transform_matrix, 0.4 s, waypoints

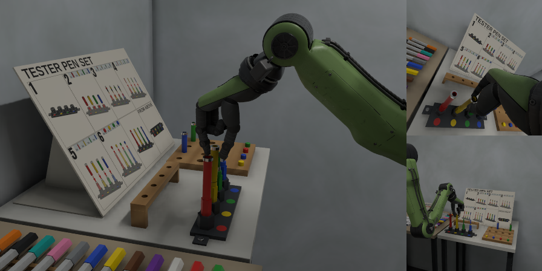R 448 -215 984, 2 -1 -100, 97 -24 2, 8, tips 16 31 125, 16 62 126, 7 44 72, -10 41 64. Camera 269 366 1208, 31 -90 -31, -94 -34 3
matrix: 0.237 0.971 0.018 0.448 0.972 -0.236 -0.007 -0.215 -0.002 0.019 -1.000 0.984; gripper: 0.008; thumb: 0.016 0.031 0.125; index: 0.016 0.062 0.126; middle: 0.007 0.044 0.072; ring: -0.010 0.041 0.064

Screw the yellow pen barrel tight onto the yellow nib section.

matrix: 0.235 0.972 0.018 0.448 0.972 -0.235 -0.005 -0.215 0.000 0.019 -1.000 0.983; gripper: 0.000; thumb: 0.005 0.039 0.125; index: 0.027 0.056 0.125
